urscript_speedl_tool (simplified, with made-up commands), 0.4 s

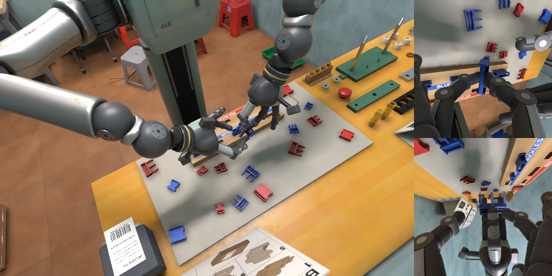R 13 488 353, 72 58 38, -46 0 89, 53, tips 0 -36 145, 23 85 142, 0 35 146, -23 87 141. L 53 498 393, -41 88 -23, -74 -47 -48, 0, tips 0 7 143, 23 -88 140, 0 -7 146, -23 -90 139. Base. Camera 646, -10 80 59, 99 12 0

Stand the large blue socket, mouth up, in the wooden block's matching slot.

right: speedl(in_tool([0.147, -0.053, -0.186, 0.01, 0.57, 0.11]), a=5)
right: rq_move(150)
right: set_thumb([0.000, 0.014, 0.000])
right: set_index([0.000, 0.023, -0.021])
right: set_middle([0.000, -0.013, 0.000])
right: set_ring([0.000, 0.023, -0.020])
left: speedl(in_tool([-0.075, 0.103, 0.043, 0.47, 0.04, -1.40]), a=5)
left: rq_move(255)
left: set_thumb([0.000, 0.000, 0.000])
left: set_index([0.000, 0.016, 0.009])
left: set_middle([0.000, 0.000, 0.000])
left: set_ring([0.000, -0.002, 0.000])
set_base([0.000, 0.000, 0.000])
